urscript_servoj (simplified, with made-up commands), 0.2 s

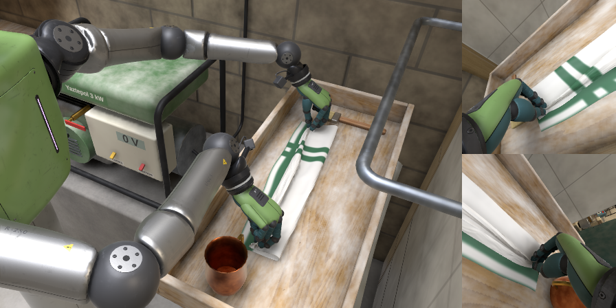R joints 77 -5 -96 80 41 -99 94, 531 101 926, -1 -20 -98, 98 -21 3, 0, tips 15 40 125, 25 51 126, 5 52 125, -10 43 56, -22 42 51. L joints 42 65 -39 69 83 -53 -20, 597 541 925, 0 0 -100, -98 21 0, 0, tips 14 -40 126, 23 -50 126, 8 -52 126, -10 -42 56, -22 -42 51. Camera 591 -405 1627, -19 72 -67, 97 26 1
right: servoj([1.3433, -0.0836, -1.6731, 1.3959, 0.7142, -1.7319, 1.6391])
right: rq_move(255)
right: set_thumb([0.015, 0.040, 0.125])
right: set_index([0.025, 0.051, 0.126])
right: set_middle([0.005, 0.052, 0.125])
right: set_ring([-0.010, 0.043, 0.056])
right: set_little([-0.022, 0.042, 0.051])
left: servoj([0.7387, 1.1311, -0.6845, 1.2082, 1.4464, -0.9314, -0.3520])
left: rq_move(255)
left: set_thumb([0.014, -0.040, 0.126])
left: set_index([0.023, -0.050, 0.126])
left: set_middle([0.008, -0.052, 0.126])
left: set_ring([-0.010, -0.042, 0.056])
left: set_little([-0.022, -0.042, 0.051])

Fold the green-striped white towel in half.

right: servoj([1.3397, -0.0836, -1.6754, 1.4001, 0.7128, -1.7343, 1.6426])
right: set_thumb([0.016, 0.049, 0.121])
right: set_index([0.023, 0.051, 0.125])
right: set_middle([0.006, 0.053, 0.123])
right: set_ring([-0.011, 0.043, 0.058])
right: set_little([-0.022, 0.042, 0.053])
left: servoj([0.7313, 1.1339, -0.6847, 1.2098, 1.4501, -0.9291, -0.3546])
left: rq_move(254)
left: set_thumb([0.016, -0.051, 0.121])
left: set_index([0.023, -0.048, 0.124])
left: set_middle([0.006, -0.049, 0.123])
left: set_ring([-0.010, -0.042, 0.057])
left: set_little([-0.022, -0.042, 0.053])
